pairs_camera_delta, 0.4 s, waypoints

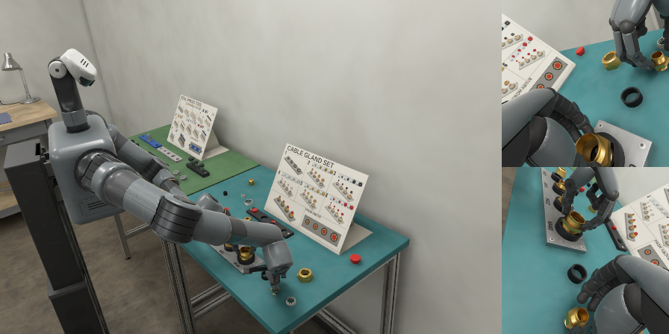R 75 373 1294, 9 89 46, 0 -46 89, 29, tips 17 24 124, 26 69 125, 6 69 124, -13 40 67. L -20 290 1432, 12 88 47, -99 15 -3, 33, tips 16 -21 123, 26 -70 125, 6 -71 125, -14 -43 57. Base. Camera 959, -9 -89 -45

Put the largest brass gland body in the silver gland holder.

R: position x=+0 y=+3 z=+2 rotation rx=+0.0 ry=-0.1 rz=-0.1 thumb thumb_x=+0 thumb_y=+0 thumb_z=+0 index index_x=+0 index_y=+0 index_z=+0 middle middle_x=+0 middle_y=-1 middle_z=+0 ring ring_x=+0 ring_y=+0 ring_z=+0 | L: position x=+1 y=+10 z=+5 rotation rx=+0.0 ry=+0.0 rz=-0.2 grip=-15 thumb thumb_x=+1 thumb_y=-13 thumb_z=-2 index index_x=+0 index_y=+7 index_z=-1 middle middle_x=+0 middle_y=+9 middle_z=-3 ring ring_x=+0 ring_y=+0 ring_z=+0 | base forward=+0 left=+0 turn_left=+0.0
